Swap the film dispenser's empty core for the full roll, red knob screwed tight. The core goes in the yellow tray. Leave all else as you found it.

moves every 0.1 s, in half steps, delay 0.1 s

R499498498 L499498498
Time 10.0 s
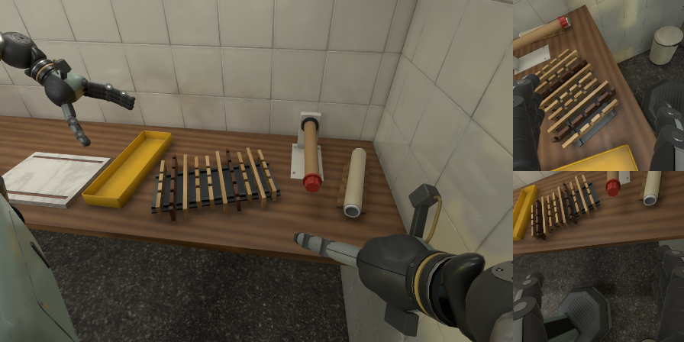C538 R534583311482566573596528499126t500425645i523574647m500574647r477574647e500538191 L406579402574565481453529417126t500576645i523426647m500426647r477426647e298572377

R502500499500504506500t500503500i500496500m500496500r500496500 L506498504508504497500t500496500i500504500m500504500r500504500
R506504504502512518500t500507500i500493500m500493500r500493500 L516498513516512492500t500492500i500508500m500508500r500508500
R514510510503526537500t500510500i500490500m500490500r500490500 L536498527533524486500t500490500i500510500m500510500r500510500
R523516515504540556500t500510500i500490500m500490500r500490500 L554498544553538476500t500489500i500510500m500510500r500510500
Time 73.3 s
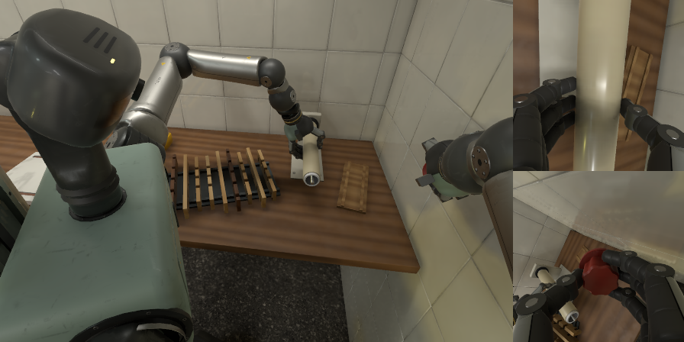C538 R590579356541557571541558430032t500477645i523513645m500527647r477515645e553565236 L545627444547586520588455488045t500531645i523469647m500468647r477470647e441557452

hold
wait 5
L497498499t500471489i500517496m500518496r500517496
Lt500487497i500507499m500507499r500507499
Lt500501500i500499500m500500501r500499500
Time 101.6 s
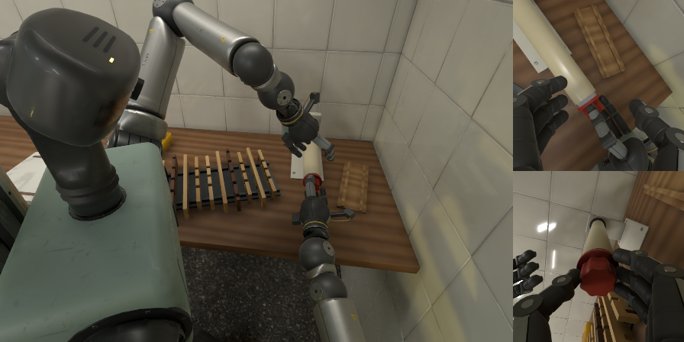C538 R541626396513499599540591495036t500472645i523524647m500525647r477523647e543634249 L538600401550582528566485427072t500545645i523456647m500456646r477456647e451524429

R497498499506500545500t500518494i500492497m500490497r500492497
R497498499513500593500t500528488i500487495m500484494r500487495
R499500498516502613500t500525490i500490497m500485495r500490497
R499502498516500620500t500522492i500493499m500481495r500493499
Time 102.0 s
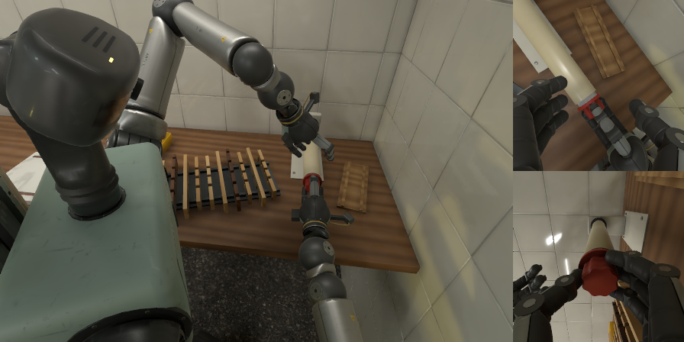C538 R541626396513499599487599503032t500477644i523514643m500527647r477515644e539639249 L538600401550582528566485427072t500545645i523456647m500456646r477456647e451524429

R497502497516500620500t500519493i500498500m500481495r500496499
R497502497517500622500t500516495i500500501m500486497r500497500
R497500499517500622500t500514496i500502501m500487497r500499500
R495500498516500620500t500512497i500503501m500488498r500500501e469532509
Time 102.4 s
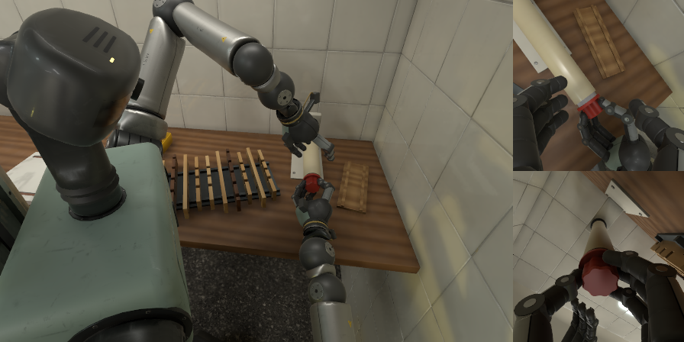C538 R541626396513499599415551511033t500476644i523514645m500527647r477516645e532647250 L538600401550582528566485427072t500545645i523456647m500456646r477456647e451524429

R496498499516500620500t500509497m500489497r500501500
R496496499515502616500t500507498i500503501m500490498r500501500
R496496499516502620500t500505498m500491498r500502500
R496496499518500619500t500504499i500503501m500492499r500502501
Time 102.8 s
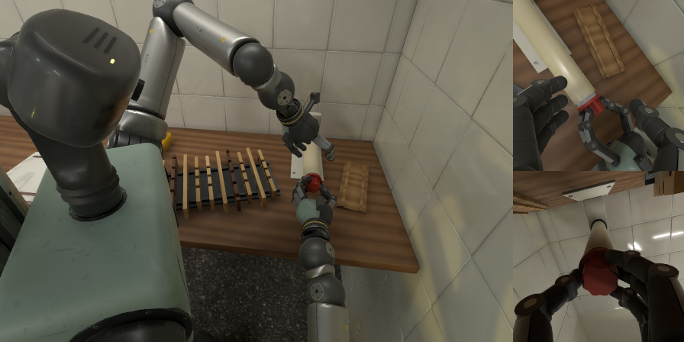C538 R541626396513500599408464512034t500475645i523517645m500527647r477517645e524654253 L538600401550582528566485427072t500545645i523456647m500456646r477456647e451524429

R497496499517500617500m500491498r500502501
R499496498516500620500t500507498i500501500m500491498r500501500
R500496500515502618500
R500496500515502618500
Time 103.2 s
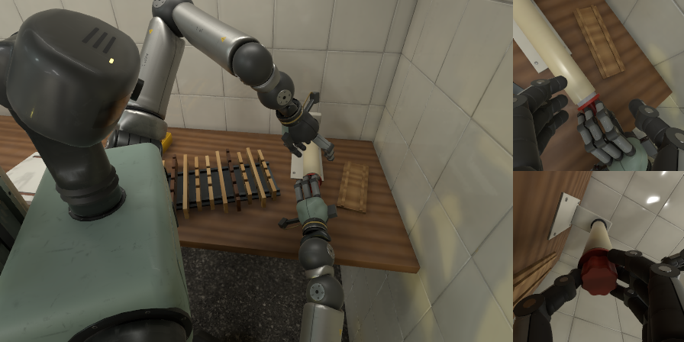C538 R540626396513500599470405504034t500474645i523519646m500526647r477518645e514661258 L538600401550582528566485427072t500545645i523456647m500456646r477456647e451524429

R499496498515500618500t500508498i500499500m500491498
R500496500517500622500t500510498r500499500
R500496500516502620500t500510497i500499499m500490497
R499496498516502620500
